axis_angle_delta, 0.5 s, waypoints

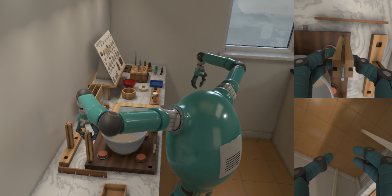R 444 -520 1003, 1 0 -100, 21 98 0, 34, tips 0 -26 145, 12 25 146, -12 25 146. L 301 496 1042, -1 -2 -100, 72 69 -2, 23, tips 0 20 145, 12 -20 146, -12 -19 146. Base. Camera -729 1004 1847, 67 -58 -46, -64 -77 3

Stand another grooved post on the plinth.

right position: 0.0 0.0 0.0
left position: 0.0 0.1 -1.3; rotation: 0.95 0.30 -0.01 0.5; gripper: 0.8; thumb: 0.0 -2.9 -1.4; index: 0.0 2.8 -1.3; middle: 0.0 2.4 -1.0
